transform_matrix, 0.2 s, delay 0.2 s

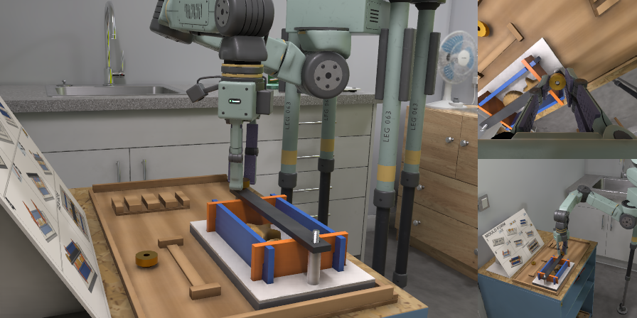R 690 95 898, 0 0 -100, -93 -37 0, 27. Base. Camera 1311 523 1095, -80 -56 -22, -57 82 2
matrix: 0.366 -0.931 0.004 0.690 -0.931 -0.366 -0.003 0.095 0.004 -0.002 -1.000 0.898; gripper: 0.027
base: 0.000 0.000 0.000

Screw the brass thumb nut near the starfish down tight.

matrix: 0.314 -0.949 0.002 0.690 -0.949 -0.314 0.001 0.095 -0.001 -0.002 -1.000 0.898; gripper: 0.018
